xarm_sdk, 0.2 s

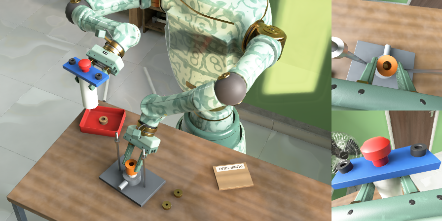R 585 -82 354, 95 6 -31, 6 -100 -1, 48. L 574 92 87, 56 3 -83, 6 -100 1, 40. Base. Camera 1299 878 1394, -53 -47 -70, -67 74 1
right.set_servo_cartesian([584.6, -82.2, 353.9, -177.7, -71.9, 1.5])
right.set_gripper_position(371)
left.set_servo_cartesian([573.9, 91.8, 87.2, 179.6, -34.3, 3.6])
left.set_gripper_position(306)
base.move(0.0, 0.0, 0.0)

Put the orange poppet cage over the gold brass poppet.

right.set_servo_cartesian([584.3, -82.3, 354.6, -177.7, -72.0, 1.5])
right.set_gripper_position(308)
left.set_servo_cartesian([573.1, 91.9, 81.6, 179.6, -34.3, 3.6])
left.set_gripper_position(282)
base.move(0.0, -0.1, 0.0)
